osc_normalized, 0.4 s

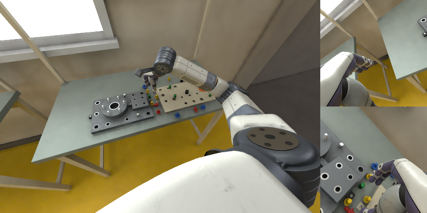R 550 -211 149, 0 1 -100, 100 7 0, 51, tips 15 13 125, 24 77 125, 6 80 125, -10 40 67, -22 39 60. L 373 399 325, 0 0 -100, -100 0 0, 96, tips 15 12 123, 21 -106 124, 4 -106 125, -13 -107 122, -28 -104 102. Base. Head -28 50. Camera 118 -36 542, 56 -30 -77, -47 -88 0

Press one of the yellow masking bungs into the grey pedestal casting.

[-0.002, -0.002, -0.219, -0.003, 0.002, -0.440, 0.31, 0.000, 0.038, 0.000, 0.001, -0.021, 0.000, 0.000, -0.043, 0.000, 0.000, 0.000, 0.000, 0.000, 0.000, 0.000, 0.000, 0.000, 0.000, 0.000, 0.000, 0.000, -1.00, 0.000, 0.000, 0.000, 0.000, 0.000, 0.000, 0.000, 0.000, 0.000, 0.000, 0.000, 0.000, 0.000, 0.000, 0.000, 0.000, 0.000, 0.000, 0.000, 0.000]
